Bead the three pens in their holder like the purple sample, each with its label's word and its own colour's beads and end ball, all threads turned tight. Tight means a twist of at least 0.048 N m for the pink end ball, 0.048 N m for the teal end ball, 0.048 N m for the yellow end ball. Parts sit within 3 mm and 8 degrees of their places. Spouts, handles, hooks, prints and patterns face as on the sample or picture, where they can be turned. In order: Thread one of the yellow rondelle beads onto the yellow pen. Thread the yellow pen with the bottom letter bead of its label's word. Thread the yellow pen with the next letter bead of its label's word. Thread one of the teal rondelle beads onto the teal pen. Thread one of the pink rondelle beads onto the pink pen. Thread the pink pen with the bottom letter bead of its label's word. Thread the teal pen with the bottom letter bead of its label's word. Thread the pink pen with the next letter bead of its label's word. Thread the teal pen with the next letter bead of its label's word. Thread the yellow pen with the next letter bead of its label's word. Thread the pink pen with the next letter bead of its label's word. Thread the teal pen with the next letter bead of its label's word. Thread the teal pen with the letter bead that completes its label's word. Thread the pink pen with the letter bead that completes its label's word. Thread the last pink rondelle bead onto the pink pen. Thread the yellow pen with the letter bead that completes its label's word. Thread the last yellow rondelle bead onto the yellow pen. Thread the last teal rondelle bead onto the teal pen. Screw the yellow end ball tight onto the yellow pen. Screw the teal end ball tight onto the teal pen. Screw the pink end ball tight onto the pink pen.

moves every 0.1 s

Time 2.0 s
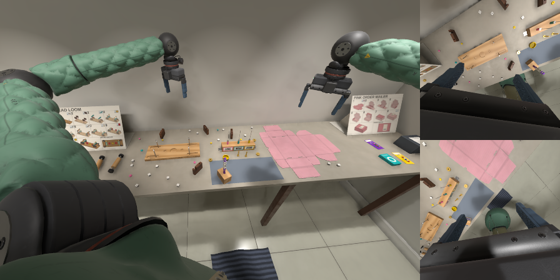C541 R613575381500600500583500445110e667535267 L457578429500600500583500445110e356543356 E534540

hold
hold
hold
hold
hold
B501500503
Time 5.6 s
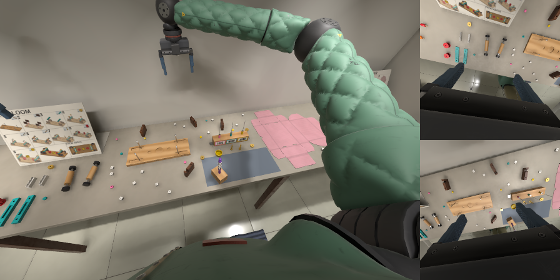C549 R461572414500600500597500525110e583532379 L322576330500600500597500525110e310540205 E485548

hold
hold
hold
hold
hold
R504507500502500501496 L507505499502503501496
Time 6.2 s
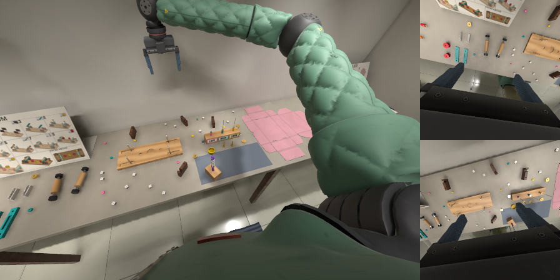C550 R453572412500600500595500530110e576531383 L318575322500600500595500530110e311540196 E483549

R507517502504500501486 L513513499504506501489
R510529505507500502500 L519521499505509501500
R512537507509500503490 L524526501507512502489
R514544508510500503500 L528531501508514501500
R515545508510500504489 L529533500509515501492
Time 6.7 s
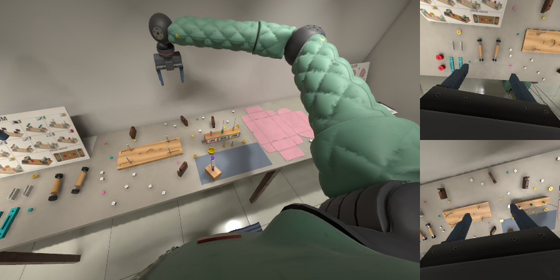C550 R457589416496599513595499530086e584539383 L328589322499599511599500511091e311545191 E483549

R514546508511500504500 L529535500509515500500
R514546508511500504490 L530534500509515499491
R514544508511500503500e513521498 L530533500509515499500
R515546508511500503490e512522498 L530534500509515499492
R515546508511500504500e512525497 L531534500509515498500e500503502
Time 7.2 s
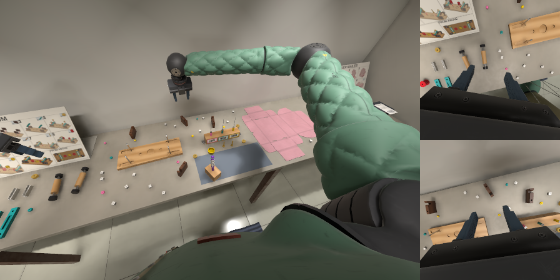C550 R464615421490594533596499530055e595551381 L343609323505596527598500482066e312552184 E483549

R514545508511500504489 L531533500509515498492e500503499
R514545507511500504500 L531533499509515497500
R514544507511500503491 L530533499509515497492
R514542507510500503500 L531533499509515496500
R513539507509500503496 L532534499508515496491
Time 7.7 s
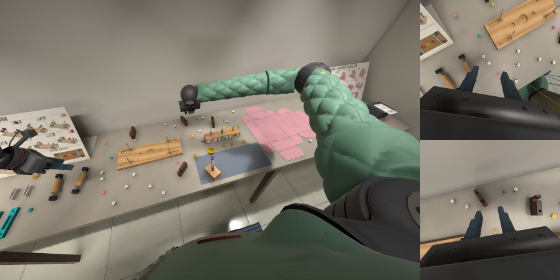C550 R471641425485585551596500530035e602565378 L360628323519590539589500455050e312555182 E483549

R510529505507500503500 L532533499508515495500
R507519503505500502500 L531533499507515495493
R504509501503500501500 L529531498507514495500
L527527498506512495497
L522521498504510496500
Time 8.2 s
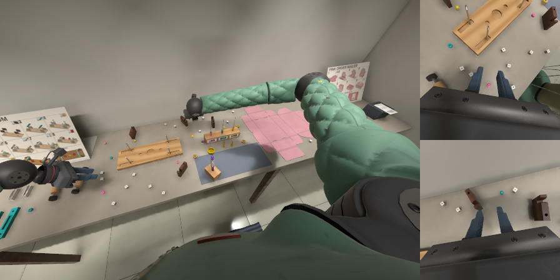C550 R474651427482580558596500530031e604572376 L375646323538582543574500433031e311555189 E483549

L515514499503507497500e498502518
L508506499e499504511
hold
L502498499
hold
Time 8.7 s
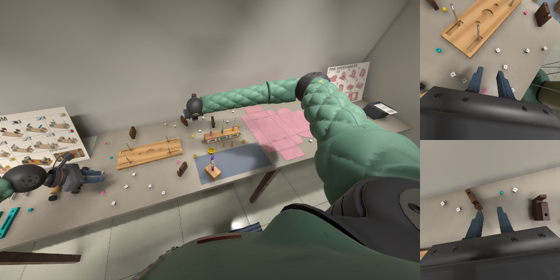C550 R474650427482580558596500530031e605572377 L379650322543580542570500429031e310556192 E483549

hold
hold
L501498499
R501498499 L501497498
hold
hold
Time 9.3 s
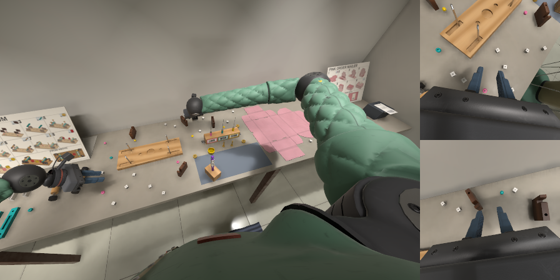C550 R474650427482580558596500530031e604572377 L379650322543580542570500429031e310556192 E483549

hold
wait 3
R508490498 L508493504
R517482498500501500500 L516487509500498500500
R527474498500503500500 L527482515500496500500
R535468496500503500500 L535479520500495500500
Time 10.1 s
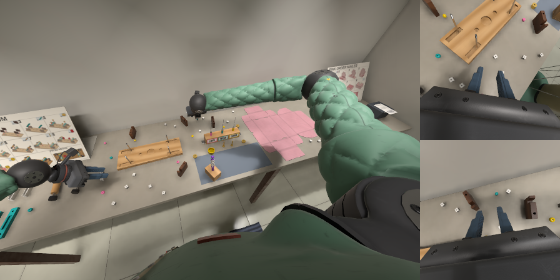C550 R481644426483580558596500528031e611568375 L386646326542580544572500431031e310555197 E483549

R542467496500504500500e531481488 L539480523500494500500e495491548
R546469495500505500500 L542482525500493500500
R549473495500505500500 L543486526501493500500
R550479494500504500500 L543491526500493500500
R552482494500505500500 L544494527500493500500e505500566
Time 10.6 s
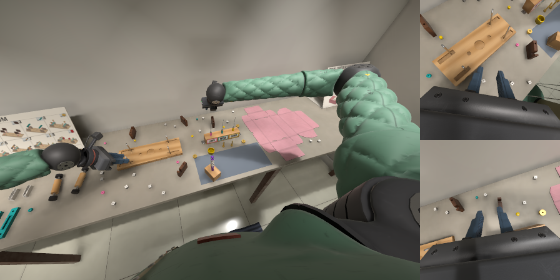C550 R505629424488580559598500520031e633560364 L407638340536580548580500440031e309553224 E483549

R554487494500505500500 L545497527500493500500e509503569
R556492494500505500500e537494471 L545498527500493500500e512508569
R556495495500506500500 L545498526500493500500e516511565
R555497494500506500500 L544498526501493500500e520512564
R554500493500505500500 L543499526501493500500e523514562
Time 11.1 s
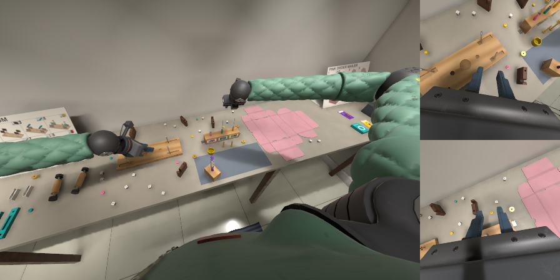C550 R534625421494580560600500510031e654556346 L431638355529580553587500451031e315557258 E483549

R555500493500505500500 L543499527500493500500e527515562
R554498494500505500500 L543498527500493500500e528512559
R553498494500505499500 L542499526501493500500e532511557
R554498493500506499500 L542501525501493500500e535512555
R554498493500506500500 L542502526501493500500e539515553
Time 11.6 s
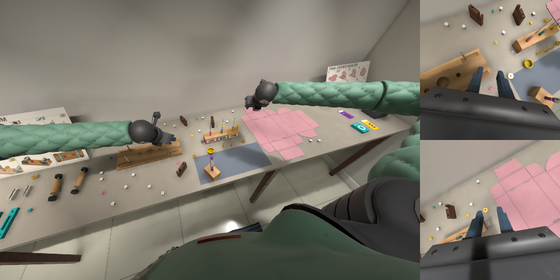C550 R564625418500580561600500500031e672555323 L455638371522580556593500463031e331563290 E483549

R553501493500505500500 L541505525500493500500e538516548
R554504493500505500500 L542509526500493500500e542518547
R552508493500505500500 L539514524500493500500e542519542
R551513494500505499500 L536516523501494499500e541519536
R549517494500505499500 L532517520501495500500
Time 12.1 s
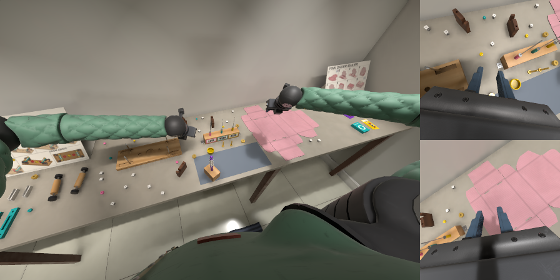C550 R593630415506580560600500490031e683555301 L476644385515580558597500476031e352572313 E483549

R547522494500505500500 L525515515501496500500
R545526493500505500500 L517511509500497500500
R541528494501504500500 L507504504
R535528495501503500500
R526523496500503499500
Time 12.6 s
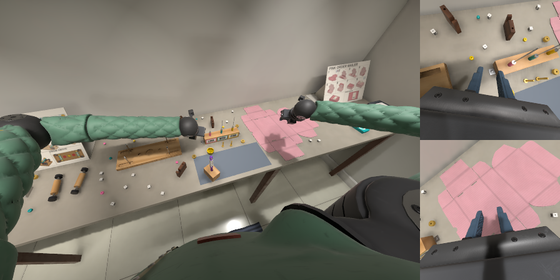C550 R617645412510579560598501483031e687555289 L484650390511580559598501480031e361577319 E483549

R517516497
R508508498500501500500
hold
hold
hold
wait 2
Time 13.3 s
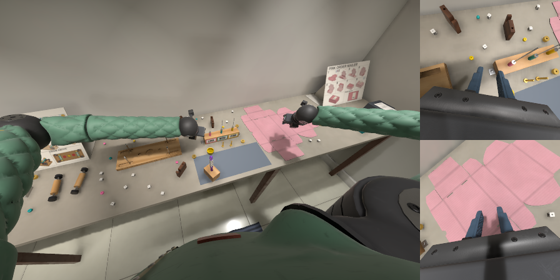C550 R621650411512580559598500480031e687555288 L484650390512580559598501480031e361577319 E483549

R498497499 L498499499
R497497499
R498497499 L498499498
hold
hold
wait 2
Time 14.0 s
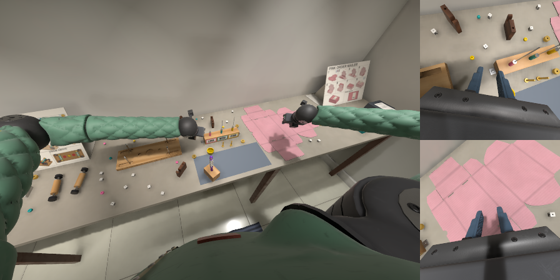C550 R621650412512580559598500480031e687555288 L484650390512580559598501480031e360577319 E483549

hold
R490498500498501500500 L492497494499499500500
R479499502496502501500 L482496488498499500500e488494492
R466499505494503501500 L470495482496499500500e480491485
R457499506492503501500 L462494476494498501500e474488480
R451499507491504502500 L458492472493497501500e471487476
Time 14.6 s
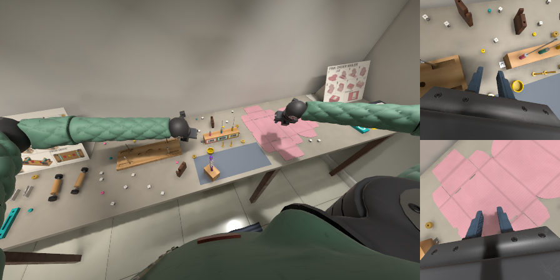C550 R608650414513585552597500477031e683557301 L472649383510583555598500482031e351574312 E483549

R450500507491505503500 L457492471493497501500e470487473
R451499507491504503500e472503552 L457493471493497501500e470486471
R449499508490504503500 L456492471493497501500e471485469
R448499508490504503500 L455492471493498501500e473486467
R450500507491504503500 L456493471493498501500e473488465
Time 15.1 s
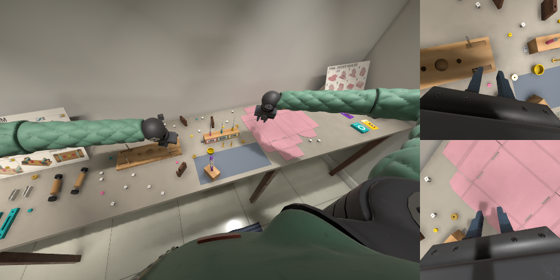C550 R581651419511593534595500469031e670558326 L449645367506590544599500487031e334566293 E483549

R449498507491504503500 L456493471493497501500e474487464
R450498507491504503500 L457493471493497501500e477488464
R450499507491504504500 L457492471493498501500e479490462
R449499507491503504500 L456493471493498501500e479490459
R448499507491503504500 L456494470493498501500e482491459
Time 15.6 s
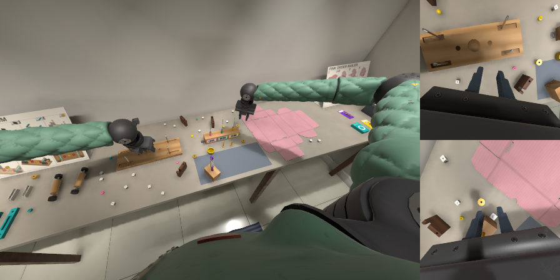C550 R553651423507598517592500462031e651560348 L425642352503595532600500492031e320559269 E483549

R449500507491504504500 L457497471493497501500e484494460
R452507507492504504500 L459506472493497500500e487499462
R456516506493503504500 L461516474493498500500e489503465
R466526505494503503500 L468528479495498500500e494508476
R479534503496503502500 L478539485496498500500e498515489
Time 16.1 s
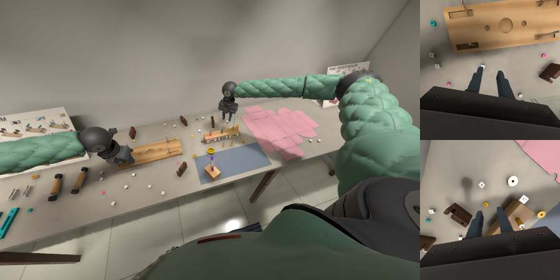C550 R529658428501600501590500455031e632565363 L405648338501598521600499496031e313558248 E483549

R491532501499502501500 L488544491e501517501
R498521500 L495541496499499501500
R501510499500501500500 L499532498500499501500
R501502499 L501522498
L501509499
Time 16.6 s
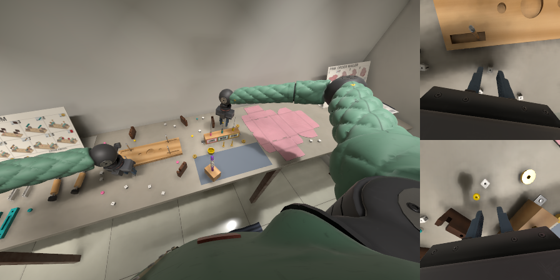C550 R526669428500600500588499453031e628570365 L401668335500598518600500498031e313566248 E483549

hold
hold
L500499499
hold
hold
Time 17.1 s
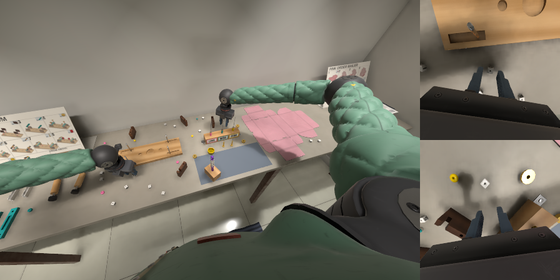C550 R526669428500600500588500453031e628570365 L401669335500598518600500498031e313566248 E483549

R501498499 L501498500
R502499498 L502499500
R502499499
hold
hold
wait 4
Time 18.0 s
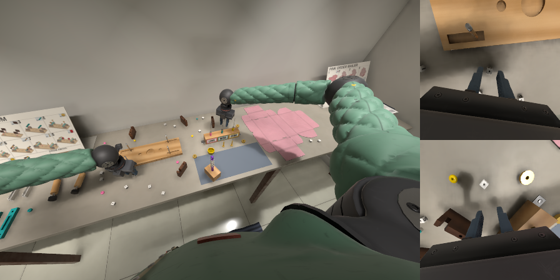C550 R527669428500600500588500453031e628570365 L401669336500598518600500498031e313566248 E483549

R500488499 L500504499
R500477499 L500510499
R501464499501503500500 L500511498
R501454498500505500500 L501509498
R500447498500507500500 L501505499
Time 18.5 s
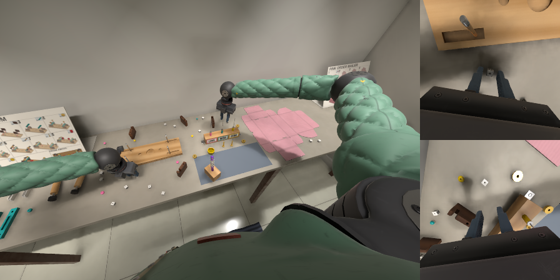C550 R527655428500600500586500450031e631565363 L401674335500598518600500498031e314569249 E483549

R501445499500508500500 L500501499500500500478
R502448498500510500500e502481500
R504454496500512500500
R508466493500515500500
R512479490499517500500
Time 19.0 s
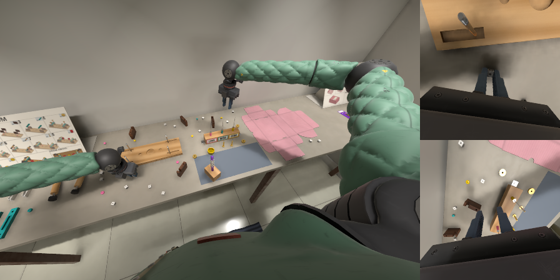C550 R529630426500600501573500432031e637555361 L401674336501598518600500498013e314569249 E483549

R514489490499518500500
R515493490500519500500 L500497500500500500495
R514496489500518500500 L500489500e501494505
R514498488500518500500 L500477499e499489501
R514498489500518500500 L500463499500499500500e498485498
